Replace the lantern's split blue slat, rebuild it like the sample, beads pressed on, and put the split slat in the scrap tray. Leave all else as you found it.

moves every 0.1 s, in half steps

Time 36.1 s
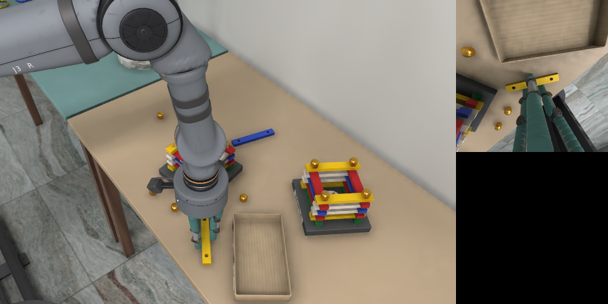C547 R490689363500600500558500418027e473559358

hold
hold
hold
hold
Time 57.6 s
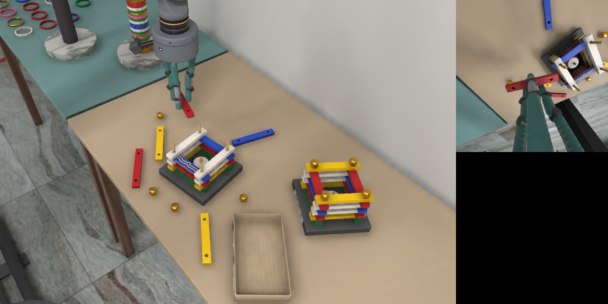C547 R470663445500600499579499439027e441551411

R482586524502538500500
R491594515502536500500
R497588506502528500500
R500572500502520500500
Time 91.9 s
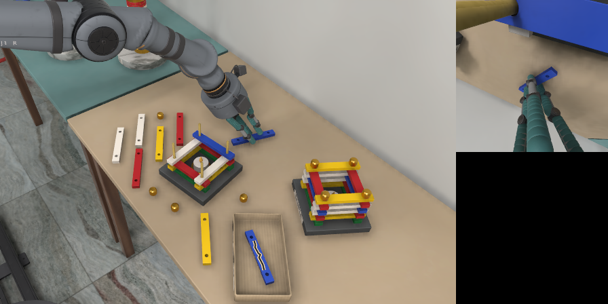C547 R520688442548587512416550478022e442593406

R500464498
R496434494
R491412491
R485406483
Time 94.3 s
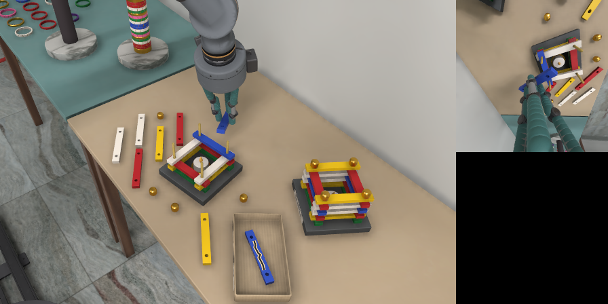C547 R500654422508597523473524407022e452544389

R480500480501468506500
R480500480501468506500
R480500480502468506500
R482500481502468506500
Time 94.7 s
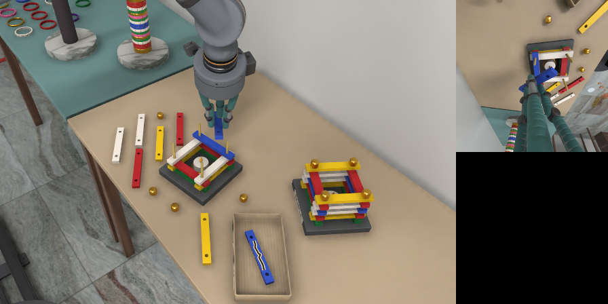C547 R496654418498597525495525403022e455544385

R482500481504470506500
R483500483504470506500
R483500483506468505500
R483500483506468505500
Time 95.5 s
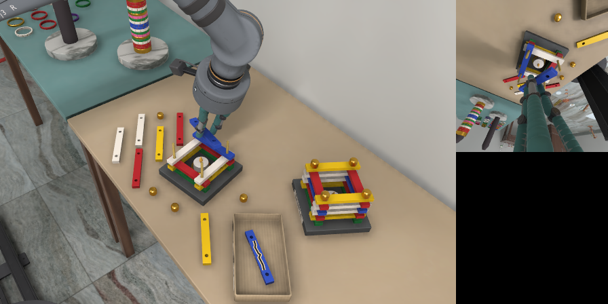C547 R489654411479593529538535414022e461546377

R487500485510470505500
R487500487510470505500
R487502487510470503500
R487502489512470503500
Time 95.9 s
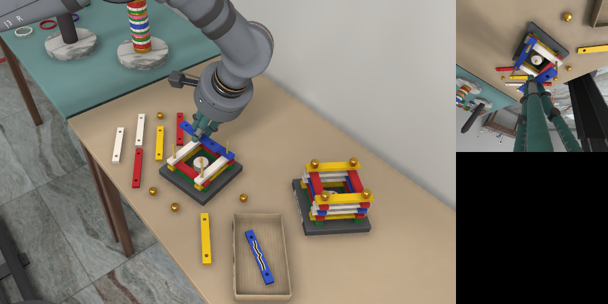C547 R486654408470590530555543428022e464549374

R485500487512472503500
R480502478510476503500
R473506470508482503500
R476514474508486501500
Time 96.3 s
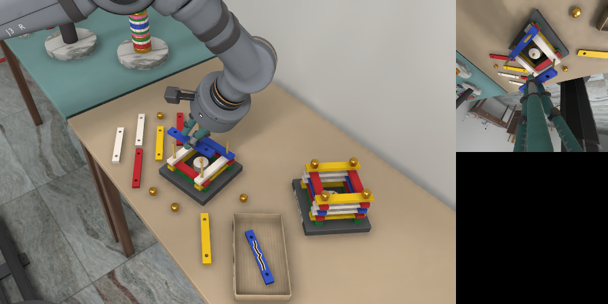C547 R481655403463587532565549442022e467550370

R482520481506490501500
R491518491
R500510498500498500500
hold
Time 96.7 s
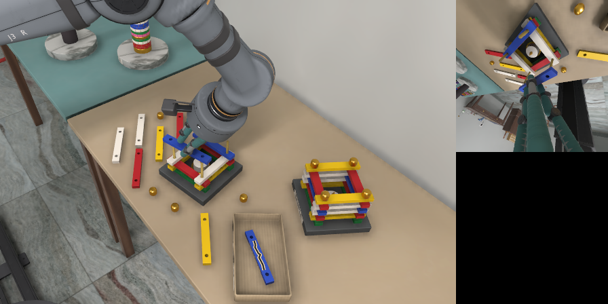C547 R479658401461586532567551445022e468553368

R500500500
hold
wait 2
R500502500500504500500
R500504500500514500500
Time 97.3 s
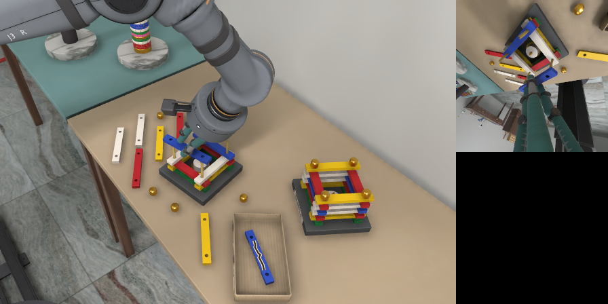C547 R480659401462586533566550445022e468552368

R500506500500518500500
R500508500500512500500
R500510502
R500512502498502500500
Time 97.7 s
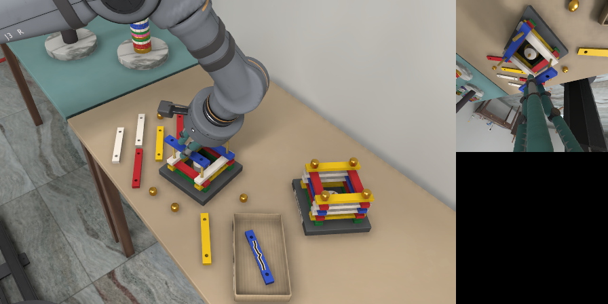C547 R479660401464586536561551439022e468552367

R500512500
R500510500
R500510500
R500512500
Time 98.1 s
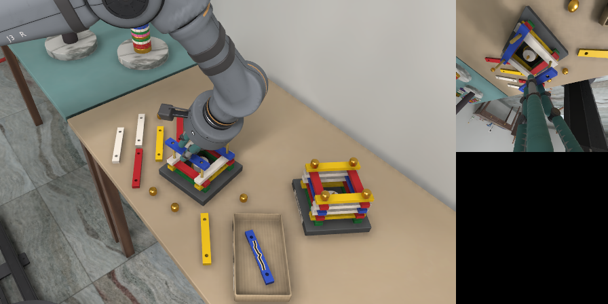C547 R479663401465587535561550438022e468554368

R500512500
R500512500
R500512500
R500510500
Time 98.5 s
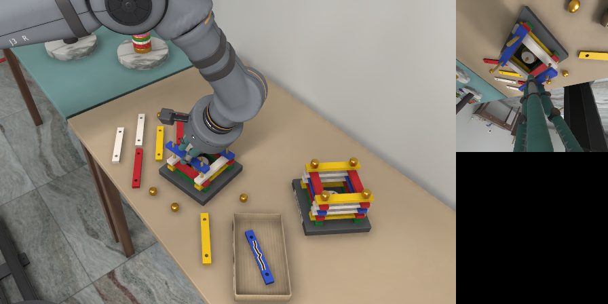C547 R479666402465587535561550438022e469556368

R500510500
R502512500
R502512500
R500512498
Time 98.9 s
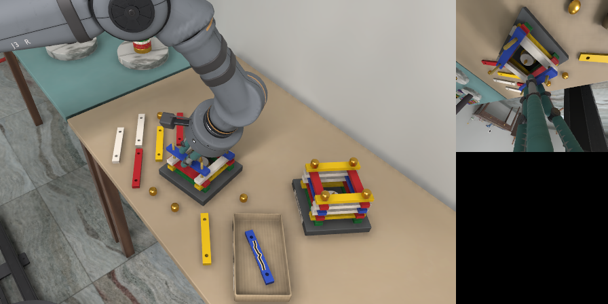C547 R480668402465587535561550438022e469558368

R500510500
R500510500
R500512500
R500512500
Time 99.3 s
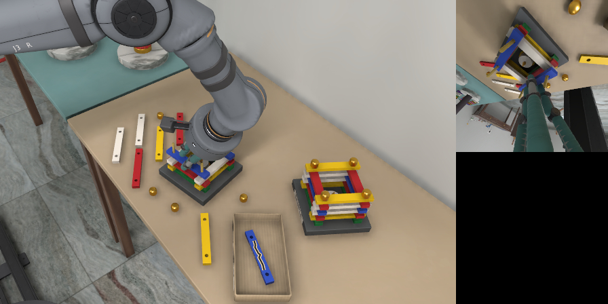C547 R480671401465587535561550438022e470560368

R500510500
R500510500
R500508500
hold
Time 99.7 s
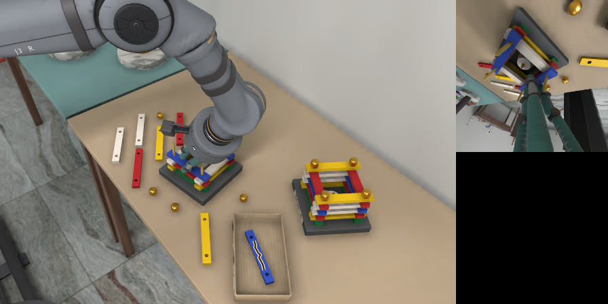C547 R480673401465587535561550438022e470562368

hold
R500500500500500500510
R500500500500500500506
hold
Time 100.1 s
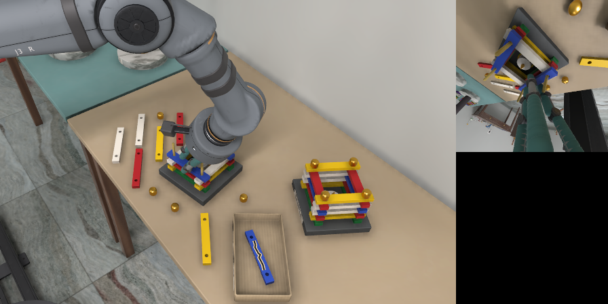C547 R480673401465587536561550438026e470562368

R500498500
R500498500500500500505
hold
R500498500
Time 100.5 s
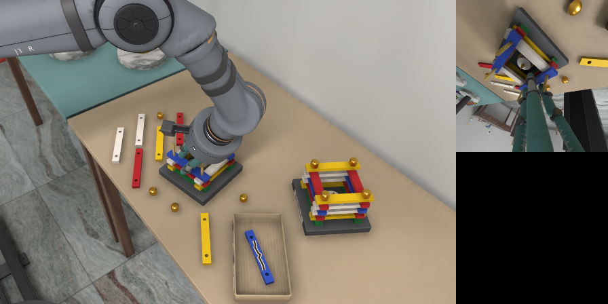C547 R480672401465587536561550438033e470562368

hold
hold
hold
R498484500500500500510
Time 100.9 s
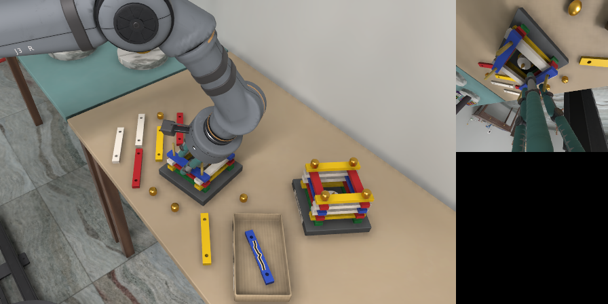C547 R480672401465587536561550438033e470562368

R500466500
R500438500
R496418502
R482418522498500498500
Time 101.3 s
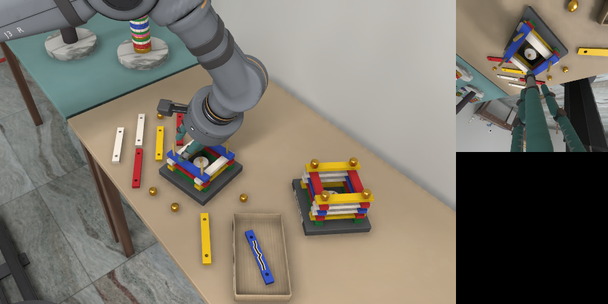C547 R479658402466587536561549438043e467551367

R463434543494502497500
R447460563487504493500
R436482574481506488500
R432494578481506486500
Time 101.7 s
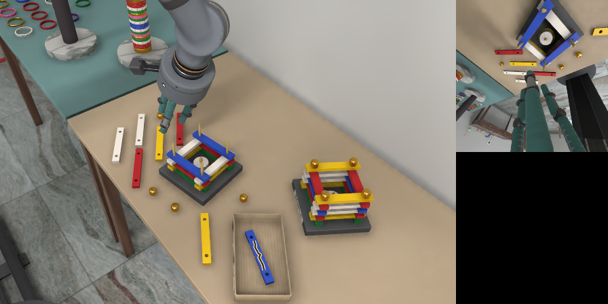C547 R467650416474593527562538431043e455536380

R432498580483506487500
R432504578483506489500
R432510578483506487500
R436522576483506485500
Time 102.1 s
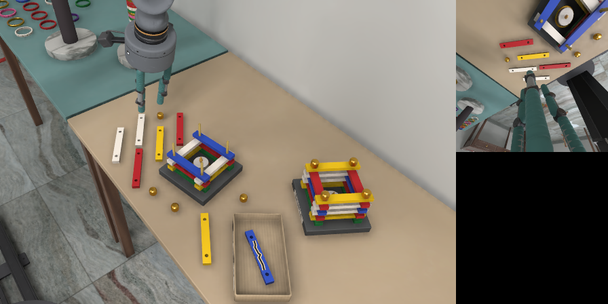C547 R452652433484597516561522424043e438531399

R438536571483506485500
R447558563483508483500
R462576547485508483500
R474590530487506487500
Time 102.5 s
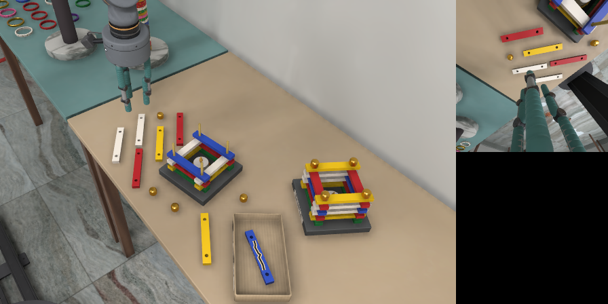C547 R442666445496600504559505420043e425539417

R489594513489506491500
R498578502496504494500
R502552500
R502528498
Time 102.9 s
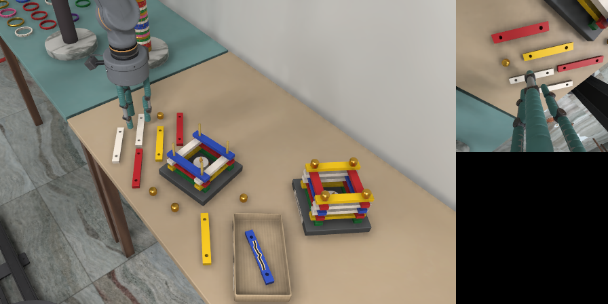C547 R441681446499600500558500418043e424554425

R500512498
R502504500
hold
hold
hold
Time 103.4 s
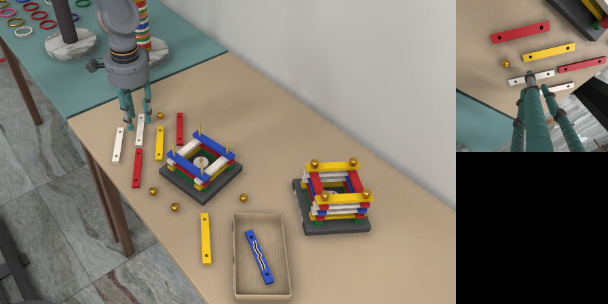C547 R441682446500600500558500418043e425555425

R500508498
R498520498
R498528500
R500530500
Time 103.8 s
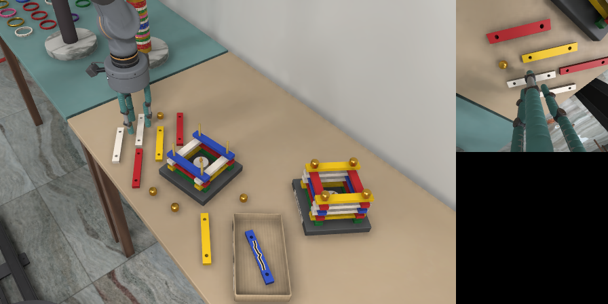C547 R441685446500600500558500418043e425558425

R500524500
R500514500500502498500
R500506500
R500502500500500500500
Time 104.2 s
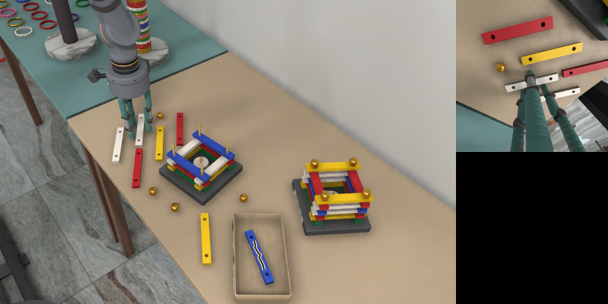C547 R441689446500600500557500418043e425561426

hold
R500500500500500500475
hold
hold
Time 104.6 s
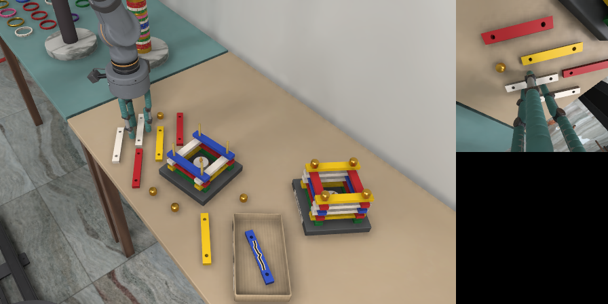C547 R441689446500600500557500418037e425562426

hold
hold
hold
hold
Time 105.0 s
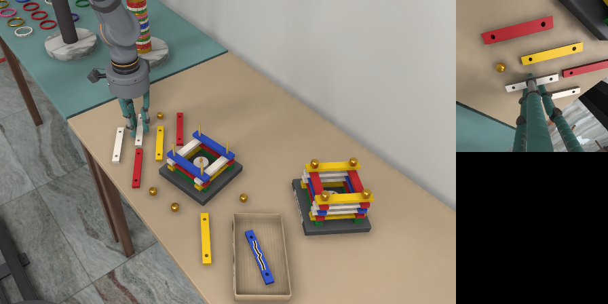C547 R441689446500600500557500418028e425562426

hold
hold
hold
R500486500
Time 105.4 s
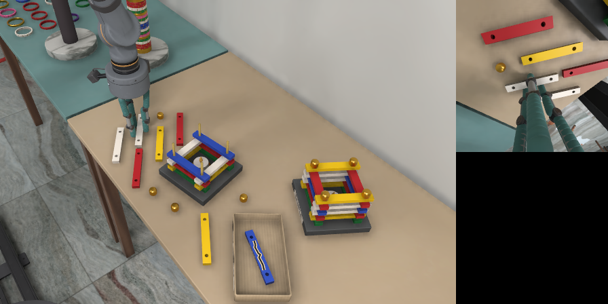C547 R441689446500600500557500418027e425562426

R502466500500504500500
R506438496500512500500
R513418489500520500500
R526410478498526502500
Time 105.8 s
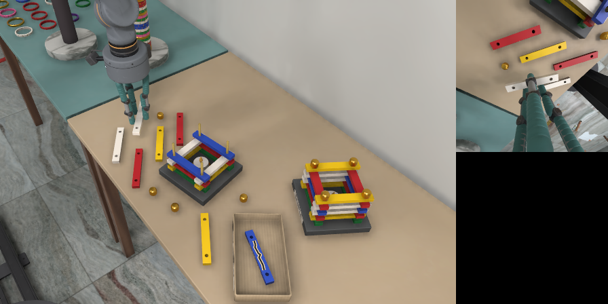C547 R443674444501600501548500412027e424550423

R541414466498530502500
R558428453500534502500
R568446444498534502500
R575462438498534500500
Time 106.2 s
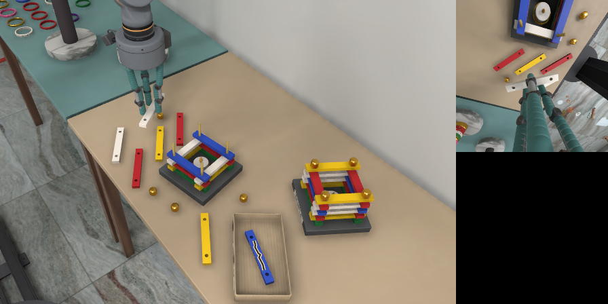C547 R456659434500600500525500403027e429538412

R581474437500530500500
R585486435500528500500
R585496433500526500500
R583500433500526500500
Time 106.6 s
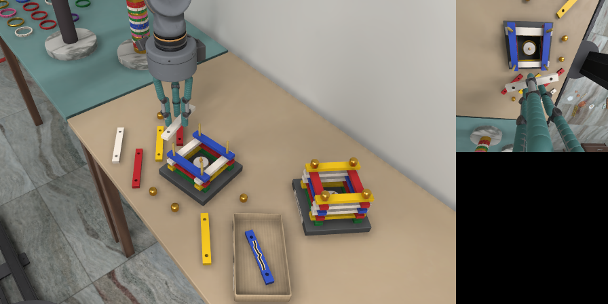C547 R474657419499600500504500400027e440537401

R583500435500524498500
R581500437500524498500
R575502441500522498500
R555506457500516498500
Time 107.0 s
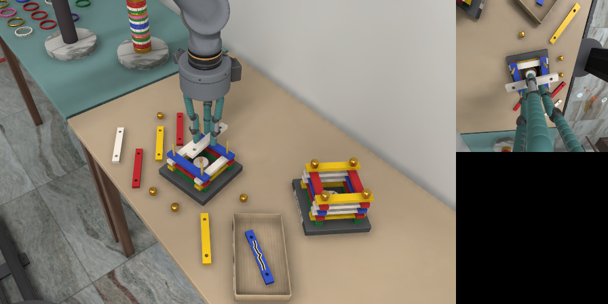C547 R491657406500600500486500401027e451542390

R532512475500508498500
R511512491
R504508500
R500504500
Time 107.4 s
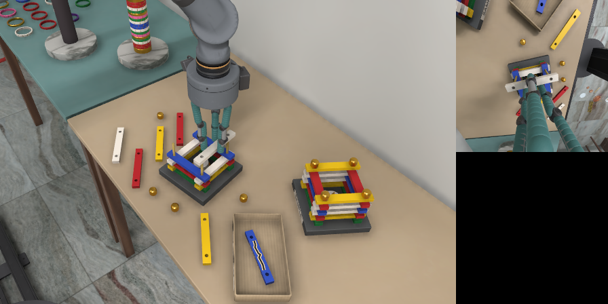C547 R494659404501600500484500401027e454544388

hold
R498500500500502502500
hold
hold
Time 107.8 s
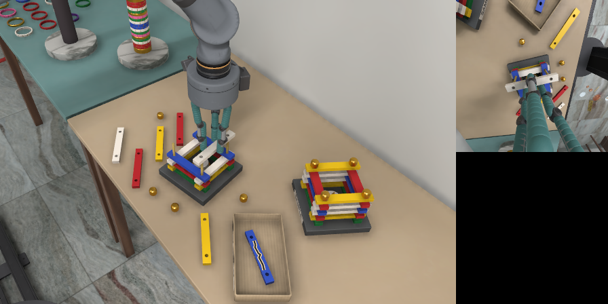C547 R493659404500600500483500401027e454545388

hold
R502504500
R502508500
R502512502
R500512502
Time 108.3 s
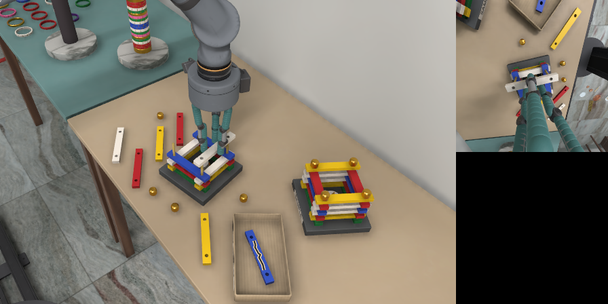C547 R494661404500600500483500401027e455546388

R500510500
R498510498
R500512500
R500512500
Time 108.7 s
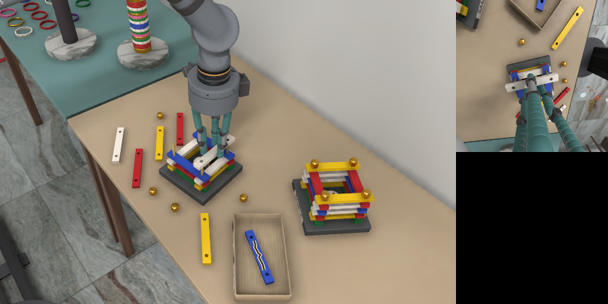C547 R494664404500600500483500401027e455548388

R500510500
R500510500
R500512500
R500512500
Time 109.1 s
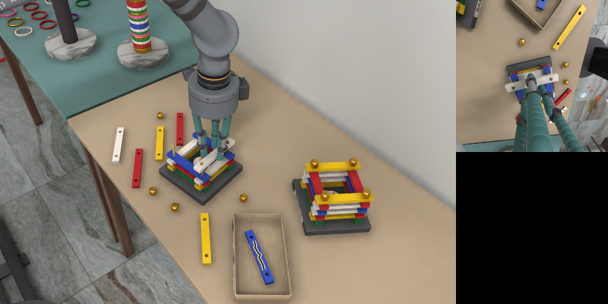C547 R494666404500600500483500401027e456550388

R500510500
R500510500
R500510500
R502512500
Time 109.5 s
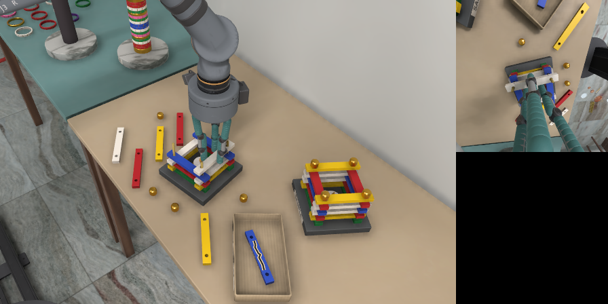C547 R494668404500600500483500401027e457551389

R500512500
R500510500
R500508500
R500508500
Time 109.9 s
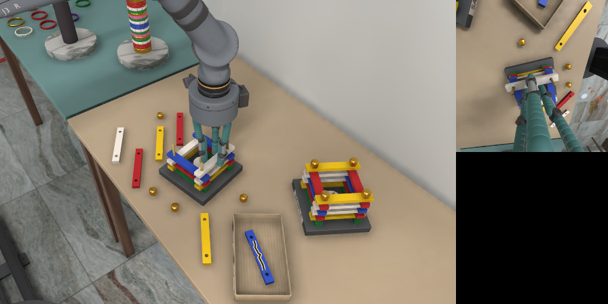C547 R494671404500600500483500401027e457553389

R500506500
hold
hold
R500500500500500500516
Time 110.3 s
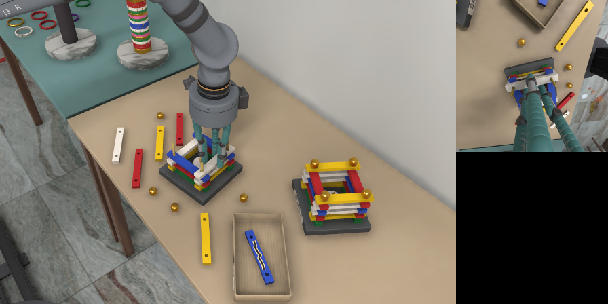C547 R494671404500600500483500401027e457554389

hold
hold
hold
hold
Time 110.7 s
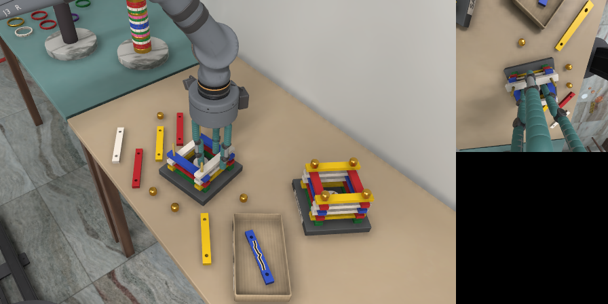C547 R494671404500600500483500401044e457554389

hold
R500496500
R500484500
R498468500e486480501
R496440500
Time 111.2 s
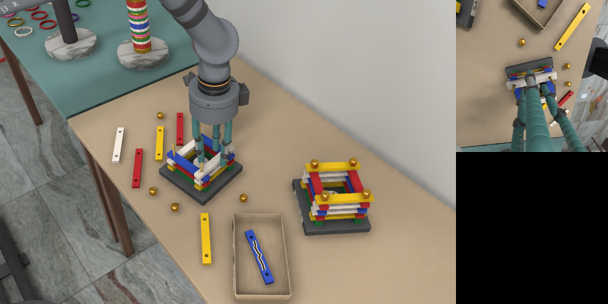C547 R494668404500600500483500401044e456551389

R490424505498496500500
R455448518498486500500
R419484535500478500500
R399500543500474500500
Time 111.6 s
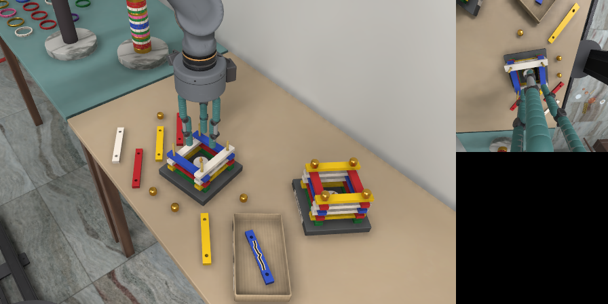C547 R484657408500600501493501400044e448540392

R397500543498472500500
R399500541498472502500
R401502540498472502500
R403504542500470502500
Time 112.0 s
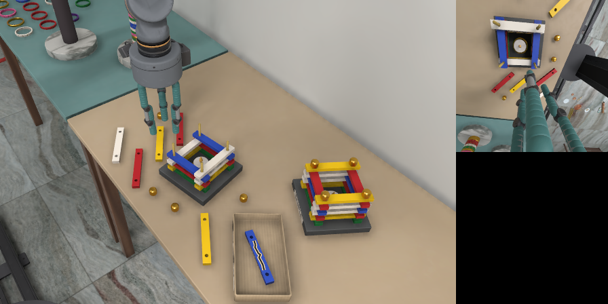C547 R462657417501600500514500401044e435533401

R399506543500466502500
R405512538500466500500
R413520535500466500500
R420530533498468502500
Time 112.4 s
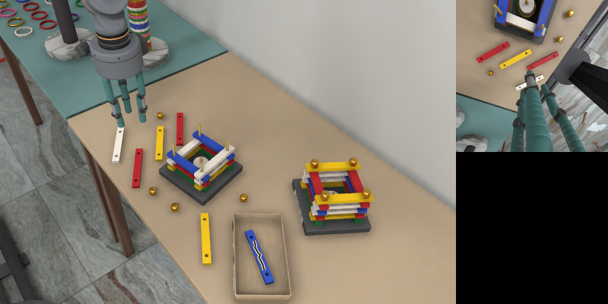C547 R441660426501600500539500408044e423532410

R428542532498472502500
R446566523500476502500
R465584513502480500500
R484574505502488500500
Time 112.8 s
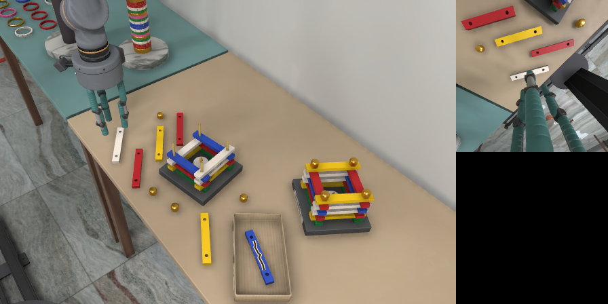C547 R429674431500600500556500417043e420543420

R498552502500496500500
R502530500
R500512500
hold
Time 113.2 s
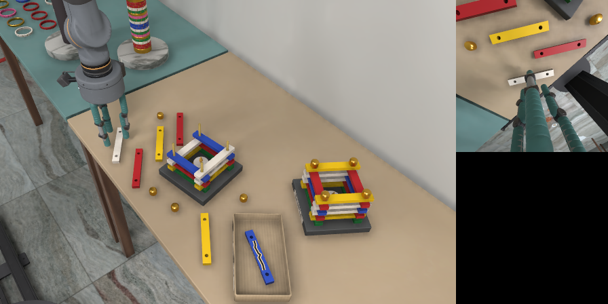C547 R429681431500600500558500418044e421550423

R500500500
hold
hold
R500510500
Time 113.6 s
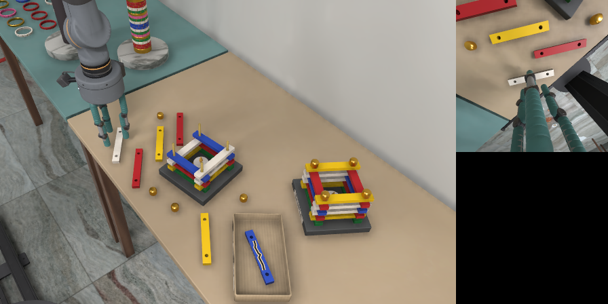C547 R429682431500600500557500418044e421550423

R500520500
R500528500
R500530500
R500524500
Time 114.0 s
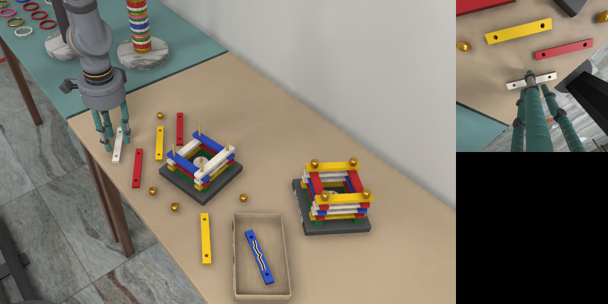C547 R429687431500600500557500418043e422555424

R500514500
R500506500
hold
hold
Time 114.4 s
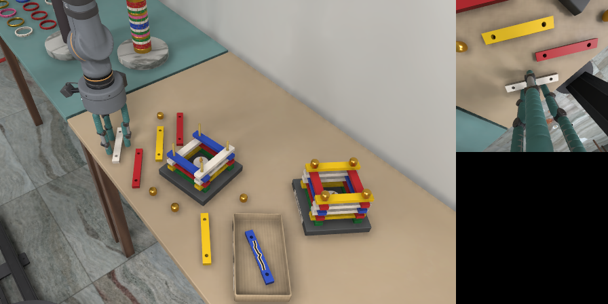C547 R429689431500600500557500418044e422557424

R500500500500500500475e492500495
hold
hold
hold
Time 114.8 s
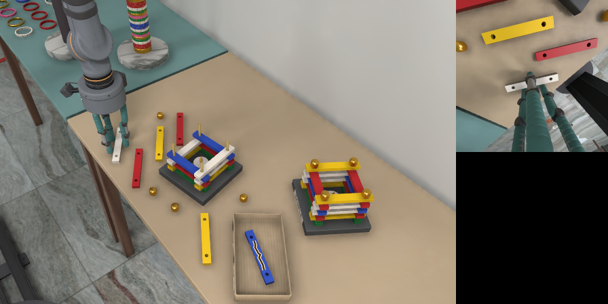C547 R429689431500600500557500418032e421557423

hold
hold
hold
hold
